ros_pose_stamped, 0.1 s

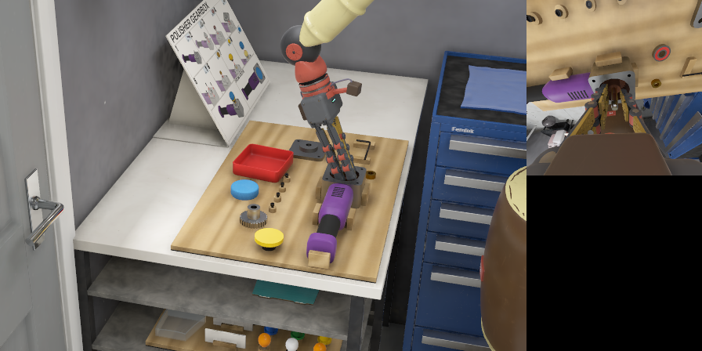R 501 -87 83, -40 7 -91, -19 -98 0, 24. Base. Camera 385 1549 943, 15 -87 -48, -98 -19 2
pose: {position: {x: 0.5011, y: -0.0871, z: 0.0830}, orientation: {x: -0.974, y: 0.092, z: 0.208, w: 0.017}}
gripper: {position: 0.0245}
base: {forward: 0.0000, left: 0.0000, turn_left: 0.000}

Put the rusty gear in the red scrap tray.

pose: {position: {x: 0.5017, y: -0.0877, z: 0.0874}, orientation: {x: -0.973, y: 0.092, z: 0.209, w: 0.017}}
gripper: {position: 0.0118}
